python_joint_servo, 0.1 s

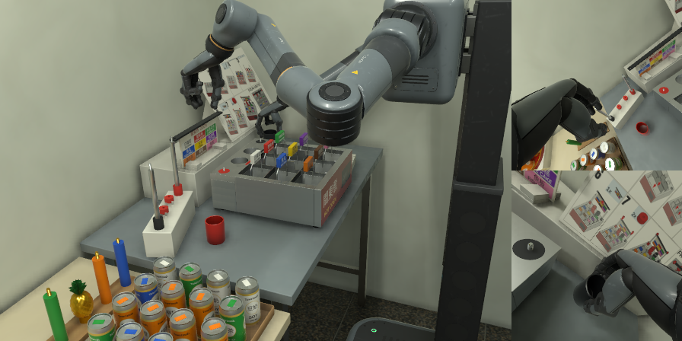R joints 30 63 -62 90 28 -37 62, 608 -332 114, -1 -1 -100, 100 -4 -1, 46, tips 17 13 123, 26 76 125, 6 76 124, -13 40 63. L joints 11 71 -2 135 56 -83 45, 508 288 420, -1 0 -100, -100 3 1, 28, tips 17 -25 124, 25 -69 124, 6 -69 125, -13 -40 66. Torso joints 786. Base. Camera -81 1285 741, 39 -83 -40, -91 -40 -5
right.servo_j([0.532, 1.093, -1.089, 1.563, 0.488, -0.639, 1.085])
right.gripper.move(0.046)
right.move_thumb(0.017, 0.013, 0.123)
right.move_index(0.026, 0.076, 0.125)
right.move_middle(0.006, 0.076, 0.124)
right.move_ring(-0.013, 0.040, 0.063)
left.servo_j([0.188, 1.245, -0.043, 2.364, 0.982, -1.445, 0.791])
left.gripper.move(0.028)
left.move_thumb(0.017, -0.025, 0.124)
left.move_index(0.025, -0.069, 0.124)
left.move_middle(0.006, -0.069, 0.125)
left.move_ring(-0.013, -0.040, 0.066)
torso.move(0.786)
base.move(0.000, 0.000, 0.000)

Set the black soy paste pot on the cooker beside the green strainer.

right.servo_j([0.589, 1.202, -1.073, 1.742, 0.574, -0.753, 1.090])
right.gripper.move(0.032)
right.move_thumb(0.018, 0.027, 0.122)
right.move_index(0.025, 0.069, 0.123)
right.move_middle(0.006, 0.068, 0.122)
right.move_ring(-0.013, 0.040, 0.060)
left.servo_j([0.189, 1.245, -0.043, 2.363, 0.983, -1.444, 0.789])
left.gripper.move(0.027)
left.move_index(0.026, -0.068, 0.124)
left.move_middle(0.006, -0.069, 0.124)
left.move_ring(-0.013, -0.041, 0.066)
